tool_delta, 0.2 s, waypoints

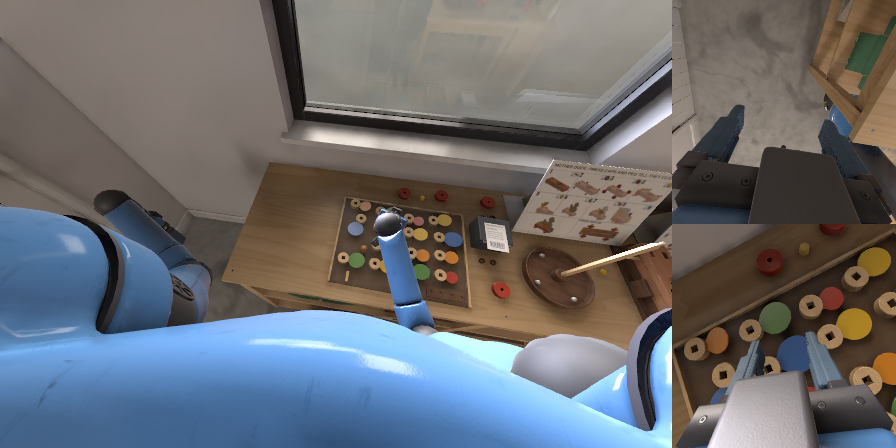R 223 744 431, 32 76 56, 87 -1 -49, 53. L -605 732 340, 0 100 0, 99 0 -15, 94. Base. Camera 1650, 0 88 48, 100 0 0

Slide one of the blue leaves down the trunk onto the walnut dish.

R476397510498500504500 L500500500 B500500500
